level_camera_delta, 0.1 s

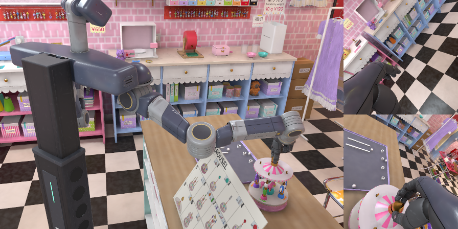R 420 655 967, 0 100 0, 31 1 95, 19, tips 16 29 124, 24 63 125, 7 64 126, -10 40 62, -21 40 56. L -435 640 1586, 0 100 -1, -16 -1 -99, 96, tips 15 12 123, 21 -106 124, 4 -106 125, -13 -107 122, -28 -104 102. Base. Camera 858, 1 44 90, 100 -3 0

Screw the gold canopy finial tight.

R499500500500545500485t501509498i499496499m499495498r500500498l500500499 L500500500 B500500500
